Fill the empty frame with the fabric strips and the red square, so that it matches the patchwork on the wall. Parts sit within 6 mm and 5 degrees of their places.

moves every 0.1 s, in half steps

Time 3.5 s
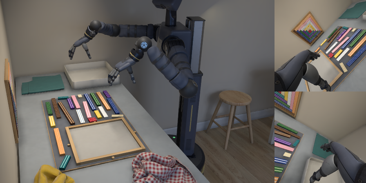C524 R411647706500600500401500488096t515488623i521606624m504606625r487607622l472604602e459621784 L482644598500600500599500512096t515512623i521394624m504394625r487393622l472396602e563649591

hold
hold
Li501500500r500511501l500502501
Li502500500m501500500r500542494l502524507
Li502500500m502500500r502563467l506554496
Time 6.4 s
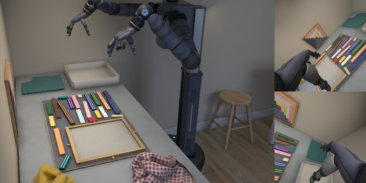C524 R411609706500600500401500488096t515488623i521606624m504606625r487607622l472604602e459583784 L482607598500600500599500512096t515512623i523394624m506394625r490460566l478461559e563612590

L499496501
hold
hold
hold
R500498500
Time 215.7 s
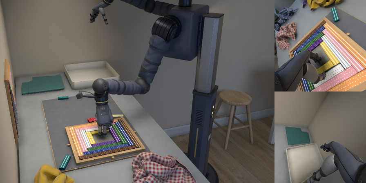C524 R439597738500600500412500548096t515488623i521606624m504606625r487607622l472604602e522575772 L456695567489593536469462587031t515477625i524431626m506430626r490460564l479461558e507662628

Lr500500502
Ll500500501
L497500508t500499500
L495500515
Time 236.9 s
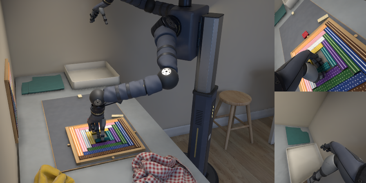C524 R439597738500600500412500548096t515488623i521606624m504606625r487607622l472604602e522576772 L459695550512593465530462412021t514473625i523436625m506437626r490459562l479460557e532620549

L500500500t500499500
Lt500501500i500499500m500499500
L501496501t500502500i500498500m500498500
Lt500503500i500496500m500496500
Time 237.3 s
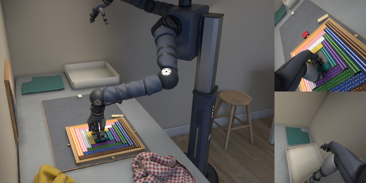C524 R439597738500600500412500548096t515488623i521606624m504606625r487607622l472604602e522576772 L459695550512593465531462412024t514474625i523435625m506436626r490459562l479460557e532620549

Lt500504500i500495500m500494500
L501500499t500502500r500500502l500500501
Lt501500500l500500502
L500500500r500500502l500501502
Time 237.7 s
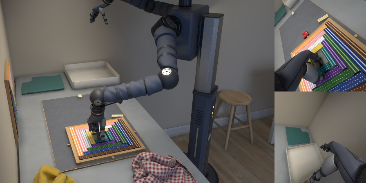C524 R439597738500600500412500548096t515488623i521606624m504606625r487607622l472604602e522576772 L459695550512593465531462412032t514477625i523431625m506430626r490459564l478460558e532620549

Lr500500502
L500500500
L505500490r500501501l501500501
L507500483
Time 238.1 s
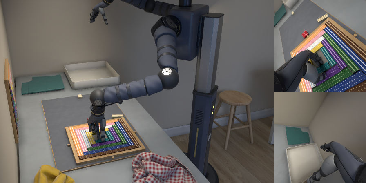C524 R439597738500600500412500548096t515488623i521606624m504606625r487607622l472604602e522576772 L460695548512593465531462413031t515476625i523430625m506430626r490460566l479461559e533620549

L505500485
L503498492
L500498500
L500494506
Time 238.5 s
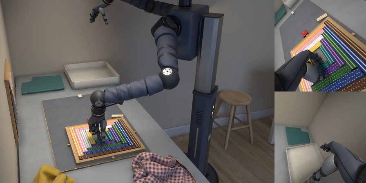C524 R439597738500600500412500548096t515488623i521606624m504606625r487607622l472604602e522576772 L460695547512593465531463412032t515476625i523430626m506429626r490460566l479461560e533620549

L498480507
L500466508t500498499m500502499e507498499
L503472521504504502500t500495499i500502500m500503499r500500499l500500499e511504503
L509484540508508503500t500499500i500501500m500501500r500499500l500501500
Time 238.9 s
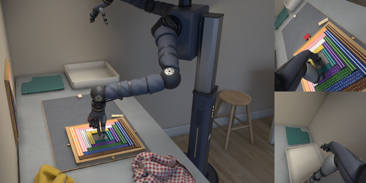C524 R439596738500600500412500548096t515488623i521606624m504606625r487607622l472604602e522575772 L460690551511594466529465411027t515473624i523431626m506432625r490460566l479461559e535620549

L515490564511510503500t500498500i500501500m500501500r500500499l500500499
L521492583514512504500t500501500i500501500r500500501l500500501
L525496596517512504500
L525498602517514504500
